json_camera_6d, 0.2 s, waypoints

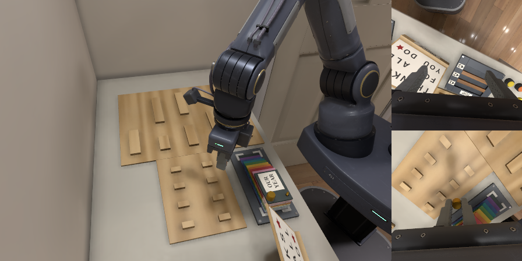R 62 66 596, -4 71 70, 41 -63 66, 17. L 296 216 298, -3 71 70, 56 59 -58, 110. Base. Camera 551, 3 -71 -70
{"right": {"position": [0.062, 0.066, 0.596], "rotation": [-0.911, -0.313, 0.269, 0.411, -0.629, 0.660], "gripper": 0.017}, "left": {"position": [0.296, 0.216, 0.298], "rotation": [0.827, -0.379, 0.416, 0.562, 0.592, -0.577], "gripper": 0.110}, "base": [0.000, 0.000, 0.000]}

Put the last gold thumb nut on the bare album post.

{"right": {"position": [0.107, 0.081, 0.581], "rotation": [-0.999, -0.007, -0.035, -0.020, -0.702, 0.712], "gripper": 0.011}, "left": {"position": [0.296, 0.216, 0.298], "rotation": [0.827, -0.378, 0.417, 0.562, 0.592, -0.577], "gripper": 0.110}, "base": [0.000, 0.000, 0.001]}
